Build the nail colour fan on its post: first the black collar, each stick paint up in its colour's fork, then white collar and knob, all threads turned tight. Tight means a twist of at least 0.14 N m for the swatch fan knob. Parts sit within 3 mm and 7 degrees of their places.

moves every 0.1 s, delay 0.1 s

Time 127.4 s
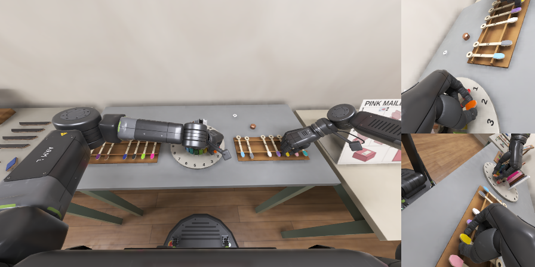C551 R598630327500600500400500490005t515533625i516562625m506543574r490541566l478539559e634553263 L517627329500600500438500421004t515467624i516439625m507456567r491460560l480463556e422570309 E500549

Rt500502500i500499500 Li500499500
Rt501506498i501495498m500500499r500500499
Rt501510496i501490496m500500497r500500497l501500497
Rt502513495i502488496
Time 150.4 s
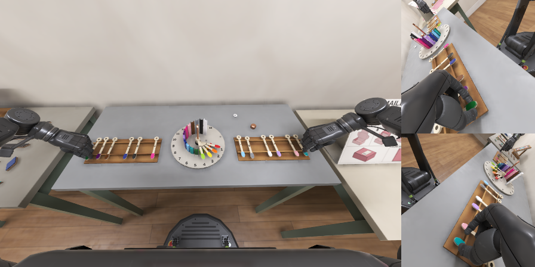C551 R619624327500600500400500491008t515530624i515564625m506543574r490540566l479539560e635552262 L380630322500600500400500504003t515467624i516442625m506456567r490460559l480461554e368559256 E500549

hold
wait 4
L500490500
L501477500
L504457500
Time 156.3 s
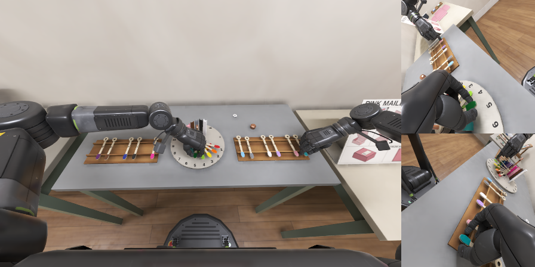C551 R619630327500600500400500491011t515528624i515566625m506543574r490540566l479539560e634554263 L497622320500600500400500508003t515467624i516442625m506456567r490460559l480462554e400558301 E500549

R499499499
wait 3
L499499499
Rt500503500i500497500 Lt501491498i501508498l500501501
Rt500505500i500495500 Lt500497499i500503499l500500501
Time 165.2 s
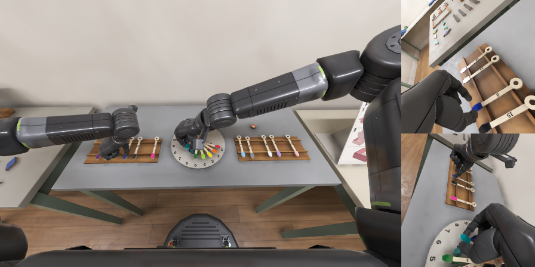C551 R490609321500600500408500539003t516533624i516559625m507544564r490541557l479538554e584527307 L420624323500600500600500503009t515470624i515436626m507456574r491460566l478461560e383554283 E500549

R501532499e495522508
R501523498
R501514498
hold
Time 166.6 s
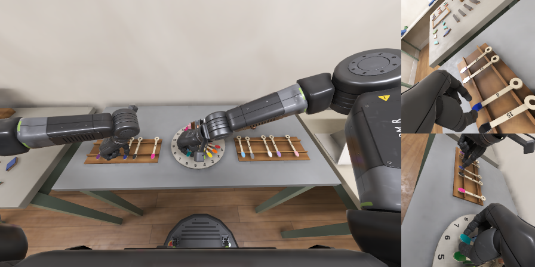C551 R490621321500600500408500538006t515532624i516561625m507544564r490541557l479539554e583537310 L420624323500600500600500503009t515470624i515436626m507456574r491460566l478461560e383554283 E500549

hold
Ri500501500m500500502r500500502l501500501
Rt500499500m500500505r500499504l501500502
Ri499502500m500500504r500499503
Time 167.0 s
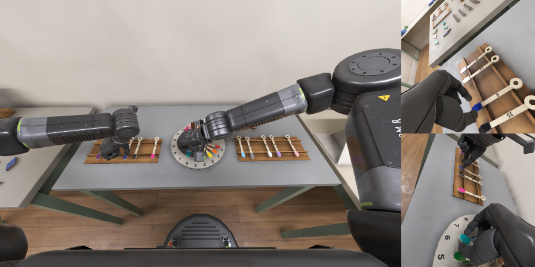C551 R490621321500600500408500538007t515531624i516562625m507543565r490541558l479539555e583537310 L420624323500600500600500503009t515470624i515436626m507456574r491460566l478461560e383554283 E500549

Rr500499506l500500502
Rm500499504l500500502
hold
Rr500500502l500500502
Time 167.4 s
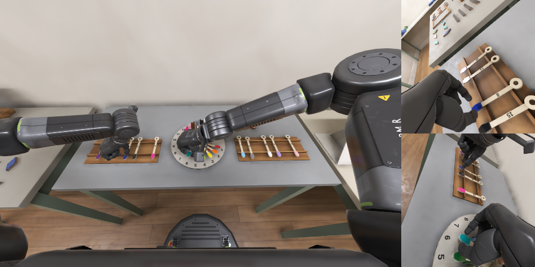C551 R490621321500600500408500538008t515530624i515564625m507543570r490540564l479539557e583537310 L420624323500600500600500503009t515470624i515436626m507456574r491460566l478461560e383554283 E500549

Rm499500502
R501496499
R501491499m500501502l500500501
R501484499
R502478499m500501501
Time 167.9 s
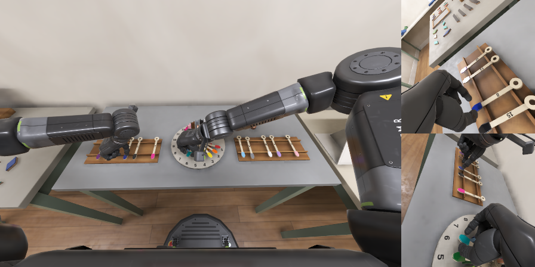C551 R490620321500600500408500538008t515530624i515564625m506542573r490540566l478539559e583536310 L420624323500600500600500503009t515470624i515436626m507456574r491460566l478461560e383554283 E500549

R520481501500496500500
R546489502500491500500
R563498503500487500500
R565503503500485500500e562523472
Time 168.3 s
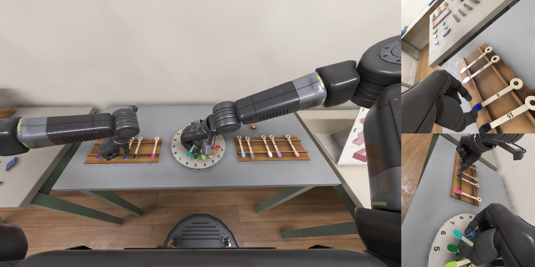C551 R497614322500600500406500534009t515530624i515564625m506543574r490540566l478539560e590530306 L420624323500600500600500503009t515470624i515436626m507456574r491460566l478461560e383555283 E500549

R563506504500483500500e562544470
R568510504500481500500
R573511504500480500500
R574512504500480500500
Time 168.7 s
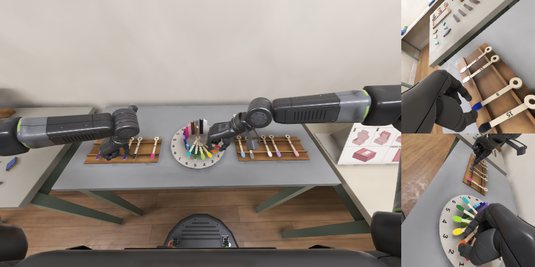C551 R522616324500600500401500513009t515530624i515564625m506543574r490540566l478539560e613542293 L419624323500600500600500503009t515470624i515436626m507456574r491460566l478461560e382554283 E500549

R567514503500483499500e527520469
R547516502500489499500e515512481
R526515501e505507493
R509510500500498499500
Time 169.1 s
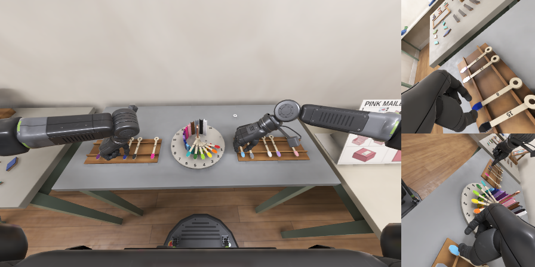C551 R547622325499600500400499492009t515530624i515564625m506543574r490540566l478539560e625551281 L419624323500600500600500503009t515470624i515436626m507456574r491460566l478461560e382555284 E500549

hold
hold
hold
hold
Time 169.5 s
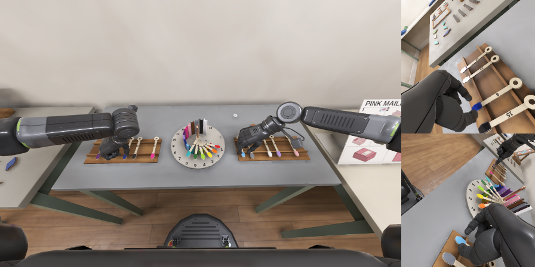C551 R550624325500600500400500490009t515530624i515564625m506543574r490540566l478539560e626552280 L419624323500600500600500503009t515470624i515436626m507456574r491460566l478461560e382554283 E500549

hold
R499500500
R498500500
hold
hold
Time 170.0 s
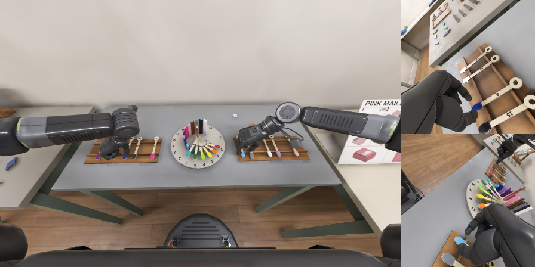C551 R549624326500600500400500490009t515530624i515564625m506543574r490540566l478539560e625552280 L419624323500600500600500503009t515470624i515436626m507456574r491460566l478461560e382554283 E500549

hold
R500503499t500498500i500501500
R500508499
R500512499
R500511499i500501500
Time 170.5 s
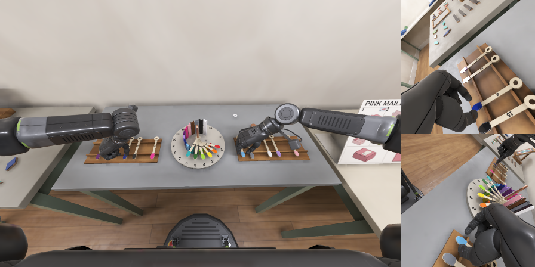C551 R549626326500600500400500490011t515528624i515565625m506543574r490540566l478539560e625552281 L419624323500600500600500503009t515470624i515436626m507456574r491460566l478461560e382554283 E500549

R500508499
R500504499
R500501500
hold
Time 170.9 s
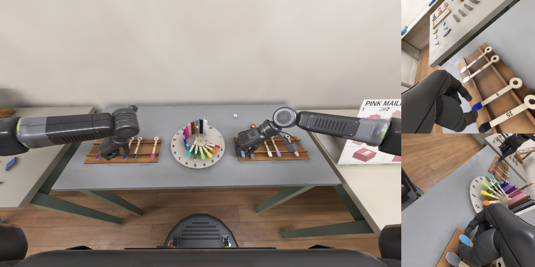C551 R549630325500600500400500490011t515528624i515566625m506543574r490540566l478539560e625554281 L419624323500600500600500503009t515470624i515436626m507456574r491460566l478461560e382554283 E500549

hold
R500499499
hold
Rt500504500i500495500
hold
Rt500504500i500495500
Rt500504500i501495500
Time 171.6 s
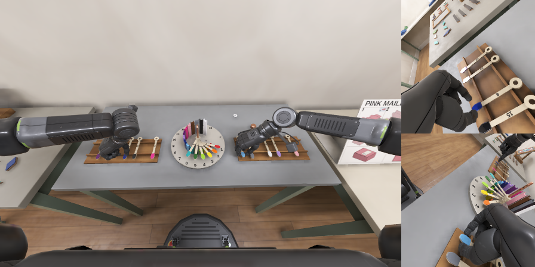C551 R549630326500600500400500490006t515531624i515562626m506543574r490540566l478539560e625554281 L419624323500600500600500503009t515470624i515436626m507456574r491460566l478461560e382554283 E500549

Ri501495500
Rt500501500i500497499
Rt501505498i501494497m500500499r500501499l501501499
Rt501511497i501490496m500500497r500500497l501501497
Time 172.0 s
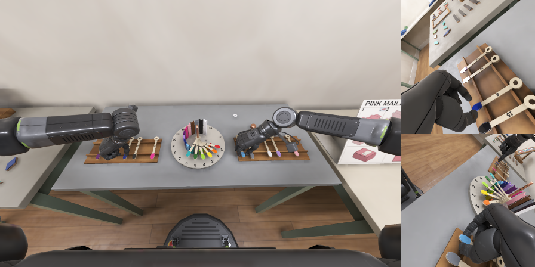C551 R549630326500600500400500490005t515532625i516559626m506543574r490540566l478539560e625554281 L419624323500600500600500503009t515470624i515436626m507456574r491460566l478461560e382554283 E500549

Rt502512496i502490496
Rm500500497r500500497l501500497
Ri502490497m500500497r500500497l500500498
Rt501511497m500500497r500500497l500500498
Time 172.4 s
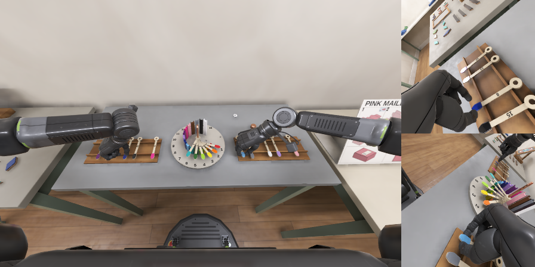C551 R549630326500600500400500490003t515533624i516559625m506544571r490540562l479539556e625554281 L419624323500600500600500503009t515470624i515436626m507456574r491460566l478461560e382554283 E500549

Ri501489497m500500497r500500497l500500498
Rm500500497l501499500
hold
Rm500500499
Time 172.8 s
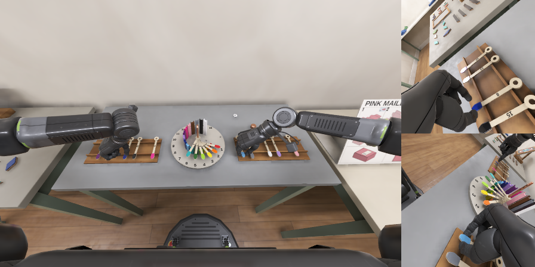C551 R549630326500600500400500490003t515533624i516559625m506544567r491540559l479539555e625554281 L419624323500600500600500503009t515470624i515436626m507456574r491460566l478461560e382554283 E500549

Rl501499500
hold
Rl501499501
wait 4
R500490499
R499478499500501500500
R496458499500505500500e506482491
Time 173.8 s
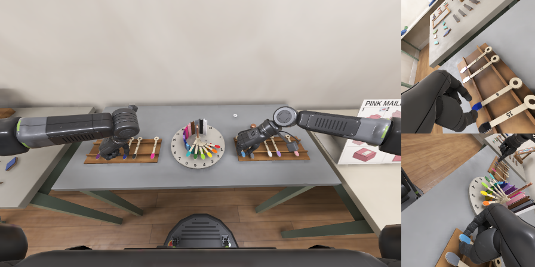C551 R549628326500600500400500490003t515533624i516559625m506544567r491540559l480537555e625554281 L419624323500600500600500503009t515470624i515436626m507456574r491460566l478461560e382554283 E500549

R492444499500510500500e506475490
R481437499500516500500e502470494 Le500500500
R468441499500520500500e495469502
R452450499500523500500e484465514
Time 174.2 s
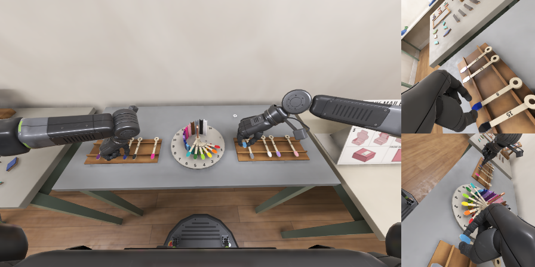C551 R542605326500600500400500509003t515533624i516559625m506544567r491540559l480537555e626543279 L419624323500600500600500503009t515470624i515436626m507456574r491460566l478461560e382555284 E500549

R440462499500524500500e472461525
R433478499500524500500e459461534
R429487499500524501500e447458537
R427494499500524501500
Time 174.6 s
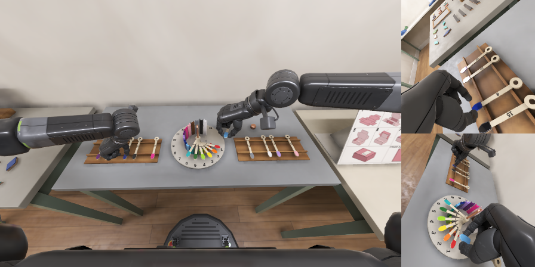C551 R522595326501600500407501536003t515533624i516559625m506544567r491540559l480537555e617532287 L419624323500600500600500503009t515470624i515436626m507456574r491460566l478461560e382555284 E500549

R428498498500524501500
R430500499500522501500
R435500499500518501500e430489526
R451502499500511501500e446497518
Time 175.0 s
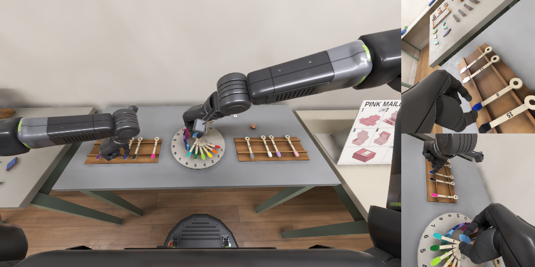C551 R494594326501600500421501562003t515533624i516559625m506544567r491540559l480537555e591519301 L420625323500600500600500503009t515470624i515436626m507456574r491460566l478461560e383555284 E500549

R469504499e466500510
R487505499
R497504499
hold
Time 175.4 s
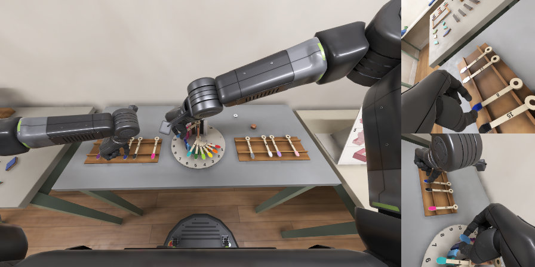C551 R483596325500600500425501567003t515533624i516559625m506544567r491540559l480537555e576518305 L420624323500600500600500503009t515470624i515436626m507456574r491460566l478461560e383554283 E500549

hold
hold
hold
hold
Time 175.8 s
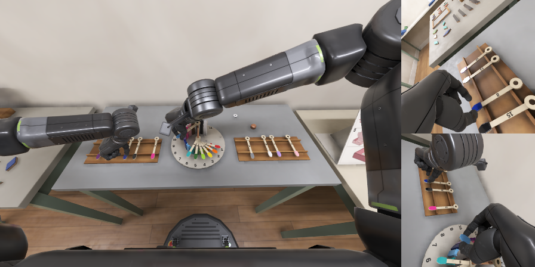C551 R483596325500600500425500567003t515533624i516559625m506544567r491540559l480537555e575519306 L420624323500600500600500503009t515470624i515436626m507456574r491460566l478461560e383554283 E500549

R502499499
hold
hold
hold
R501502500
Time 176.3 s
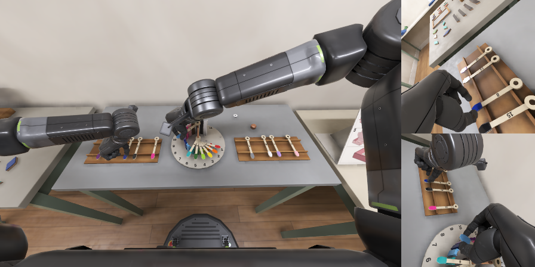C551 R483596325500600500425500567003t515533624i516559625m506544567r491540559l480537555e575519306 L420624323500600500600500503009t515470624i515436626m507456574r491460566l478461560e383554283 E500549

R501505501
R501508501
R501507500
R502506499
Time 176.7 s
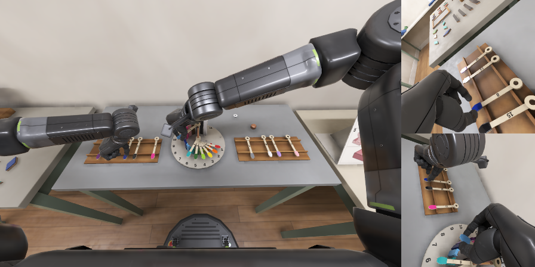C551 R483599326500600500425500567003t515533624i516559625m506544567r491540559l480537555e575520306 L420624323500600500600500503009t515470624i515436626m507456574r491460566l478461560e383554283 E500549

R502504499
hold
R501500499
hold
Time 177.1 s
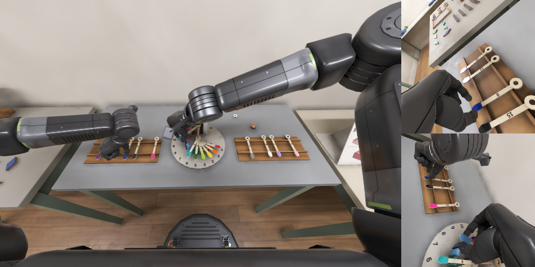C551 R483600326500600500425500567003t515533624i516559625m506544567r491540559l480537555e575521307 L420624323500600500600500503009t515470624i515436626m507456574r491460566l478461560e383554283 E500549

hold
R501511499 Lt500502500i500498500
R501522499 L501500499
R502530499 L501504499
R501530500e495520508 L502508500
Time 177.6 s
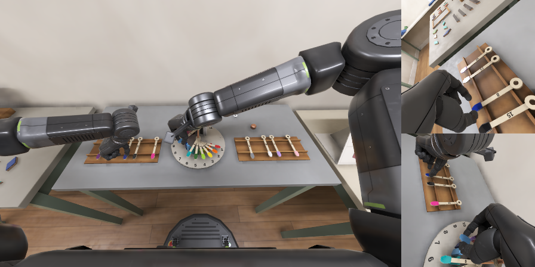C551 R483606326500600500425500567003t515533624i516559625m506544567r491540559l480537555e575524308 L420624323500600500600500503011t515471624i515435626m507456574r491460566l478461560e383555284 E500549

R501530499e494519507 L502510500
R501528499 L501510500
R501521498 L501508499
R501513499 L501504499
